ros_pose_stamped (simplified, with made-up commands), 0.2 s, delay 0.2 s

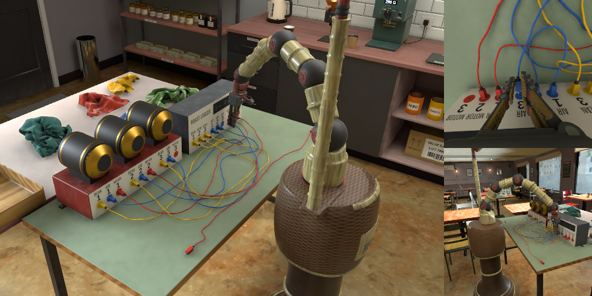R 694 -299 81, 17 1 -99, -4 100 0, 13. Base. Camera -507 1333 1135, 53 -68 -51, -78 -62 1
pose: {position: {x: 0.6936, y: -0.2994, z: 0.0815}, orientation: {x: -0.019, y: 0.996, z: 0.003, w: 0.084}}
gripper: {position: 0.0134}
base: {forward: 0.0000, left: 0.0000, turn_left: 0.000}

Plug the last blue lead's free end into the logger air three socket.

pose: {position: {x: 0.7024, y: -0.2962, z: 0.0694}, orientation: {x: -0.041, y: 0.995, z: 0.004, w: 0.089}}
gripper: {position: 0.0000}
